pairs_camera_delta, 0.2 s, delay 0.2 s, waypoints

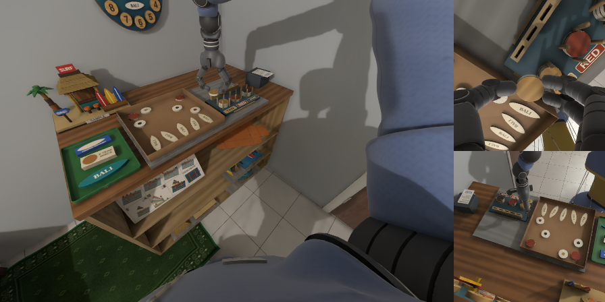R -62 -293 735, -1 66 75, 96 21 -17, 38, tips 0 -31 159, 15 27 159, -15 32 161. Base. Camera 455, 0 -67 -74

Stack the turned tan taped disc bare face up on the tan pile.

position x=+45 y=+10 z=+7 rotation rx=-0.6 ry=+2.3 rz=+2.6 grip=-15 thumb thumb_x=+0 thumb_y=+6 thumb_z=-2 index index_x=+0 index_y=-2 index_z=-1 middle middle_x=+0 middle_y=-7 middle_z=-2 | base forward=+0 left=+0 turn_left=+0.0
